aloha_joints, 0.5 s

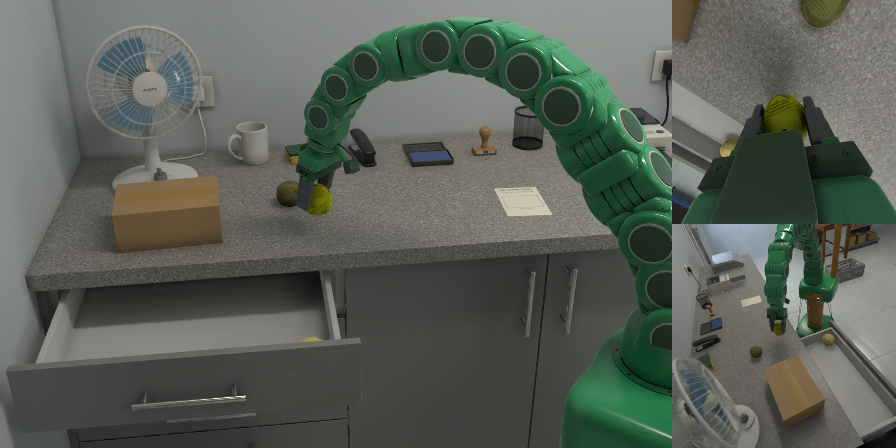R joints -9 14 4 17 -7 19 4, 807 53 990, 26 1 -96, 4 -100 0, 54. Camera -233 1212 1716, 57 -68 -45, -77 -63 -3
[-0.157, 0.238, 0.068, 0.293, -0.130, 0.329, 0.073, 0.57]

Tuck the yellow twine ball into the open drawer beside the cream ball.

[-0.189, 0.240, 0.047, 0.291, -0.100, 0.344, 0.136, 0.53]
